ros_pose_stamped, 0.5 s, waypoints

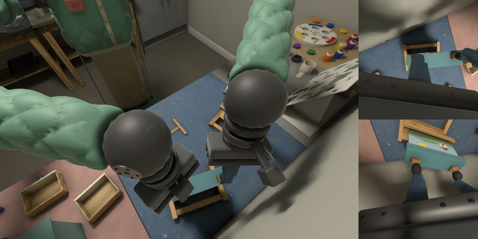R 968 89 289, 21 19 -96, -43 90 8, 0. L 975 195 289, 26 -16 -95, -37 -93 6, 0. Camera 1037 70 691, -52 17 -83, 38 92 -4
right_pose: {position: {x: 0.9676, y: 0.0886, z: 0.2887}, orientation: {x: -0.213, y: 0.966, z: 0.069, w: 0.126}}
right_gripper: {position: 0.0000}
left_pose: {position: {x: 0.9748, y: 0.1949, z: 0.2890}, orientation: {x: 0.971, y: -0.182, z: 0.143, w: 0.057}}
left_gripper: {position: 0.0000}

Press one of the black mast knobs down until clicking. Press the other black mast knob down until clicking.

right_pose: {position: {x: 0.9655, y: 0.0878, z: 0.2829}, orientation: {x: -0.217, y: 0.966, z: 0.073, w: 0.122}}
right_gripper: {position: 0.0006}
left_pose: {position: {x: 0.9731, y: 0.1945, z: 0.2840}, orientation: {x: 0.972, y: -0.183, z: 0.136, w: 0.055}}
left_gripper: {position: 0.0009}
